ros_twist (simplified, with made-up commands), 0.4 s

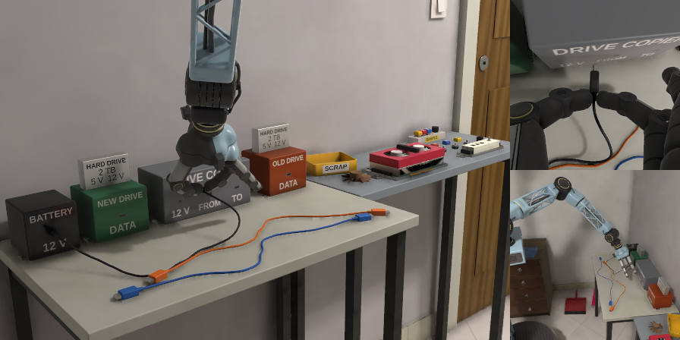R 877 -50 861, 40 -34 -85, -46 -88 13, 4, tips 0 -15 159, 30 94 176, 0 12 161, -30 107 171. Camera 56 865 1242, 58 -77 -27, -80 -60 -2

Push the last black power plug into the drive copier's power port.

twist: {linear: {x: 0.026, y: 0.039, z: -0.065}, angular: {x: -0.01, y: -0.01, z: 0.39}}
gripper: {position: 0.000}
thumb: {thumb_x: 0.000, thumb_y: 0.000, thumb_z: 0.000}
index: {index_x: 0.000, index_y: 0.000, index_z: 0.000}
middle: {middle_x: 0.000, middle_y: 0.000, middle_z: 0.000}
ring: {ring_x: 0.000, ring_y: 0.000, ring_z: 0.000}
